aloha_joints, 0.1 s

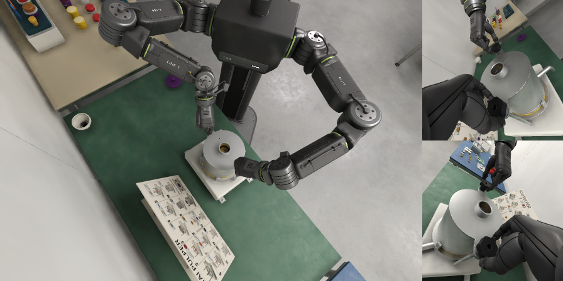R joints 119 36 -119 137 58 -59 88, 408 -52 1022, 0 0 -100, 91 41 0, 19, tips 13 17 104, 12 59 105, 6 38 53, -9 35 47, -18 35 43. L joints 98 41 -101 85 130 -66 -66, 524 113 1024, 0 0 -100, 19 98 0, 19, tips 12 -18 104, 12 -61 105, 6 -37 53, -9 -36 47, -18 -35 43. Torso joints 737. Base. Camera 775 11 1844, -36 -4 -93, -30 95 7
[1.715, 0.710, -1.770, 1.492, 2.272, -1.150, -1.149, 0.23, 0.012, -0.018, 0.104, 0.012, -0.061, 0.105, 0.006, -0.037, 0.053, -0.009, -0.036, 0.047, -0.018, -0.035, 0.043, 2.082, 0.630, -2.071, 2.392, 1.016, -1.026, 1.544, 0.23, 0.013, 0.017, 0.104, 0.012, 0.059, 0.105, 0.006, 0.038, 0.053, -0.009, 0.035, 0.047, -0.018, 0.035, 0.043, 0.737, 0.000, 0.000, 0.000]

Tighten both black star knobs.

[1.723, 0.722, -1.773, 1.507, 2.266, -1.137, -1.120, 0.05, 0.012, -0.023, 0.103, 0.013, -0.054, 0.104, 0.006, -0.037, 0.053, -0.009, -0.035, 0.048, -0.018, -0.035, 0.043, 2.083, 0.625, -2.066, 2.388, 1.023, -1.008, 1.518, 0.06, 0.014, 0.024, 0.103, 0.013, 0.054, 0.103, 0.006, 0.037, 0.053, -0.009, 0.035, 0.047, -0.018, 0.035, 0.043, 0.737, 0.000, 0.000, 0.000]
